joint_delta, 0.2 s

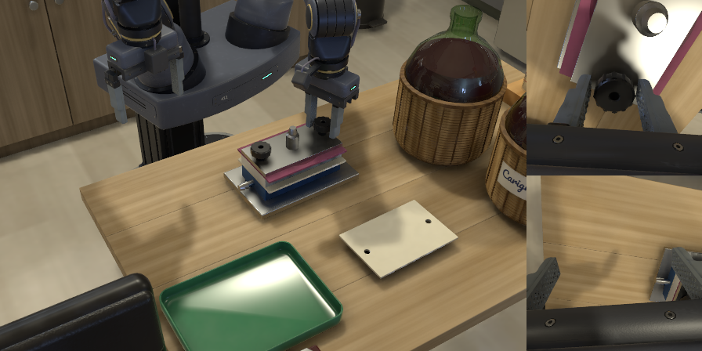R joints 17 -1 -1 100 -20 76 -15, 347 -393 194, 0 0 -100, 0 100 0, 110. L joints -46 65 -18 49 1 79 131, 523 -138 102, -1 0 -100, -100 -9 1, 44. Torso joints 347. Camera 1163 -922 835, -54 53 -65, 70 71 0

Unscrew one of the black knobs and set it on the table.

L508495522504480495389478
